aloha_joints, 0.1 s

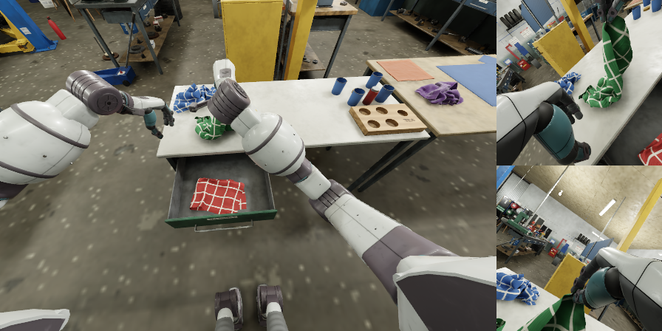R joints 57 13 -42 117 -20 -79 45, 773 23 1088, 64 -2 -77, 77 -2 64, 0, tips 22 55 153, 33 65 154, 5 63 155. L joints 61 58 -40 114 55 -69 23, 697 283 973, 0 0 -100, -94 34 0, 51, tips 21 -22 153, 30 -93 155, 6 -93 154. Torso joints 492. Base. Camera 179 -7 1445, 55 -5 -84, -9 -100 0
[1.070, 1.016, -0.700, 1.985, 0.959, -1.200, 0.404, 0.43, 0.021, -0.022, 0.153, 0.030, -0.093, 0.155, 0.006, -0.093, 0.154, 0.989, 0.231, -0.735, 2.034, -0.351, -1.373, 0.787, 0.00, 0.022, 0.055, 0.153, 0.033, 0.065, 0.154, 0.005, 0.063, 0.155, 0.492, 0.000, 0.000, 0.000]

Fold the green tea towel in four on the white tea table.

[1.070, 1.015, -0.701, 1.984, 0.958, -1.201, 0.404, 0.43, 0.021, -0.022, 0.153, 0.030, -0.094, 0.155, 0.006, -0.094, 0.154, 1.033, 0.259, -0.687, 2.055, -0.239, -1.333, 0.724, 0.00, 0.025, 0.085, 0.140, 0.029, 0.048, 0.146, 0.007, 0.051, 0.149, 0.492, 0.000, 0.000, 0.000]
